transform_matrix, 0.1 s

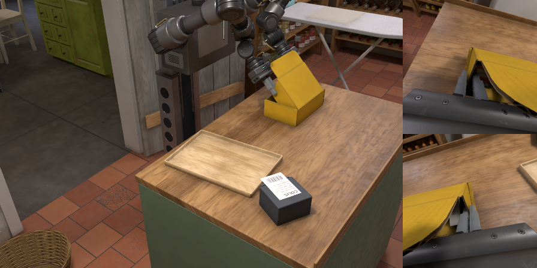R 518 -78 126, 71 0 -70, 0 -100 0, 2. L 517 137 125, 71 0 -71, 0 -100 0, 14. Base. Camera 1315 -1428 920, -56 63 -54, 76 65 -4
right matrix: 0.704 0.001 0.710 0.518 0.004 -1.000 -0.002 -0.078 0.710 0.004 -0.704 0.126; gripper: 0.002
left matrix: 0.706 0.002 0.708 0.517 -0.002 -1.000 0.005 0.137 0.708 -0.005 -0.706 0.125; gripper: 0.014
base: 0.000 0.000 0.000

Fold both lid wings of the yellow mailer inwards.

right matrix: 0.716 0.001 0.698 0.519 0.004 -1.000 -0.002 -0.078 0.698 0.005 -0.716 0.124; gripper: 0.000
left matrix: 0.712 0.002 0.702 0.518 -0.001 -1.000 0.004 0.137 0.702 -0.004 -0.712 0.124
